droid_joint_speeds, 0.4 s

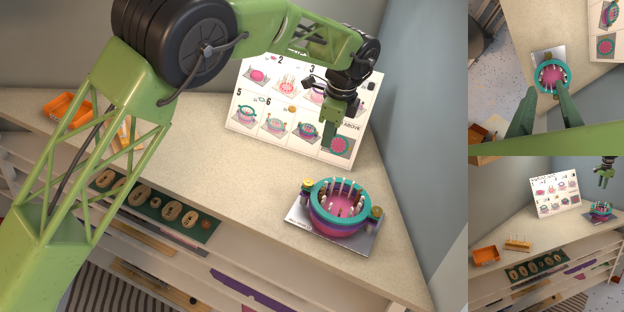R joints 8 37 83 0 60 66, 929 -120 270, 0 -1 -100, 96 28 0, 34. Torso joints 618. Camera 143 -464 1004, 56 45 -70, 66 -75 5

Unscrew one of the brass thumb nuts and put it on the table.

[-0.04, 0.05, -0.08, 0.02, 0.04, 1.56, 0.67, 0.000]
